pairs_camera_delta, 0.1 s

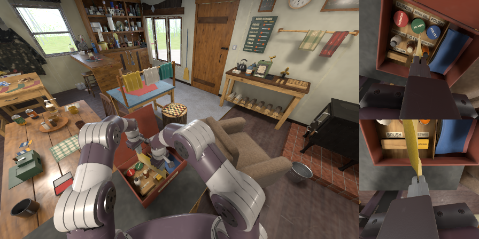R -103 275 685, -1 78 63, 54 -53 66, 3. L -259 203 766, 0 78 62, 54 -53 66, 3. Base. Camera 894, 0 -77 -64

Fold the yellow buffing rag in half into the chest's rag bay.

R: position x=+1 y=+0 z=+0 rotation rx=+0.1 ry=+0.1 rz=+0.0 grip=-1 | L: position x=+1 y=+0 z=-1 rotation rx=+0.1 ry=+0.0 rz=+0.0 grip=+2 | base forward=+25 left=-33 turn_left=-5.2
